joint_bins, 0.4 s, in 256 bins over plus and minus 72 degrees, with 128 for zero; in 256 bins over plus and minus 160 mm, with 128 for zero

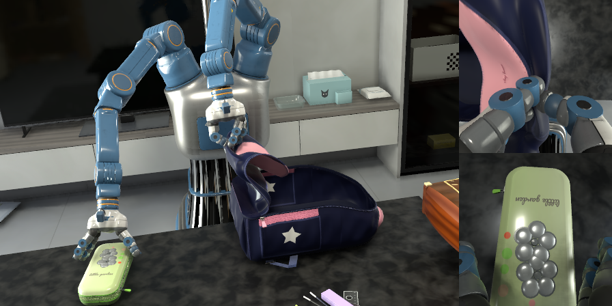R joints 34 90 27 40 104 -17 -66, 700 -373 68, 60 -8 -80, -13 -99 0, 115, tips 0 -80 111, 15 78 113, -15 75 116. L joints -38 60 -28 82 -10 31 123, 600 -4 312, 34 6 -94, 7 -100 -3, 0, tips 0 12 110, 18 0 115, -15 -13 112. Torso joints 19. Camera 1959 -80 861, -92 5 -39, 9 99 -9

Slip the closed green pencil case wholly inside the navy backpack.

128 139 138 113 134 125 110 255 128 128 128 128 128 128 128 128 128 123 140 128 117 131 128 135 1 128 128 128 128 128 128 128 128 128 128
